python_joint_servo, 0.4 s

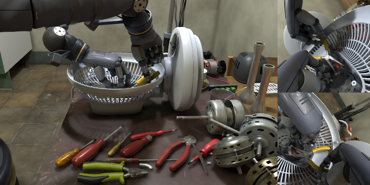R joints 82 1 -78 36 89 -63 -61, 713 7 111, 27 -20 -94, 10 98 -18, 0, tips 17 37 124, 17 57 125, 7 45 63, -10 43 56, -22 42 51. L joints 92 21 -124 97 -164 62 -69, 633 59 49, 39 2 -92, -92 8 -39, 0, tips 14 -38 122, 23 -49 124, 6 -58 125, -10 -41 60, -22 -40 55. Torso joints 351. Camera 666 -646 396, 3 89 -45, 100 -2 2
right.servo_j([1.428, 0.023, -1.354, 0.626, 1.553, -1.096, -1.063])
right.gripper.move(0.000)
right.move_thumb(0.017, 0.037, 0.124)
right.move_index(0.017, 0.057, 0.125)
right.move_middle(0.007, 0.045, 0.063)
right.move_ring(-0.010, 0.043, 0.056)
right.move_little(-0.022, 0.042, 0.051)
left.servo_j([1.600, 0.360, -2.167, 1.696, -2.855, 1.084, -1.202])
left.gripper.move(0.000)
left.move_thumb(0.014, -0.038, 0.122)
left.move_index(0.023, -0.049, 0.124)
left.move_middle(0.006, -0.058, 0.125)
left.move_ring(-0.010, -0.041, 0.060)
left.move_little(-0.022, -0.040, 0.055)
torso.move(0.351)

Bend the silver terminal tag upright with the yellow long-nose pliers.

right.servo_j([1.429, 0.003, -1.344, 0.582, 1.566, -1.106, -1.103])
right.move_thumb(0.019, 0.056, 0.116)
right.move_index(0.020, 0.036, 0.115)
right.move_ring(-0.011, 0.043, 0.056)
right.move_little(-0.021, 0.041, 0.051)
left.servo_j([1.580, 0.354, -2.174, 1.673, -2.854, 1.066, -1.199])
left.move_thumb(0.016, -0.038, 0.123)
left.move_index(0.023, -0.048, 0.124)
left.move_middle(0.006, -0.052, 0.123)
left.move_ring(-0.011, -0.041, 0.060)
left.move_little(-0.021, -0.040, 0.055)
